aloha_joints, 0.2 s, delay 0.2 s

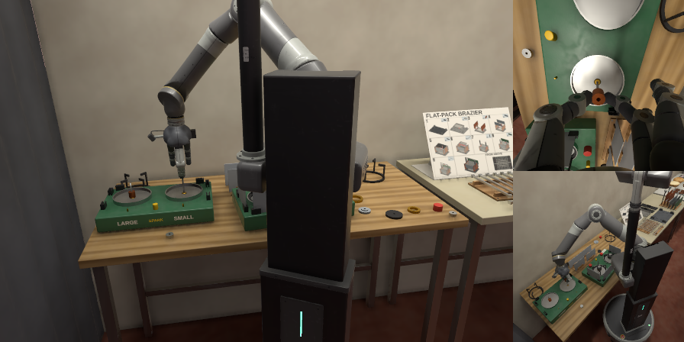R joints -56 44 26 98 -41 50 50, 208 558 159, 2 2 -100, 84 55 3, 17, tips 0 -21 176, 30 97 176, 0 18 178, -30 95 176. Torso joints 908. Base. Camera -921 -193 656, 87 35 -36, 36 -93 -3
[-0.984, 0.773, 0.447, 1.712, -0.716, 0.870, 0.874, 0.11, 0.000, -0.021, 0.176, 0.030, 0.097, 0.176, 0.000, 0.018, 0.178, -0.030, 0.095, 0.176, 0.908, 0.000, 0.000, 0.000]

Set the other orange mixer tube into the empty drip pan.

[-0.984, 0.776, 0.445, 1.715, -0.717, 0.861, 0.879, 0.01, 0.000, -0.010, 0.172, 0.030, 0.098, 0.176, 0.000, 0.001, 0.171, -0.030, 0.095, 0.176, 0.908, 0.000, 0.000, 0.000]
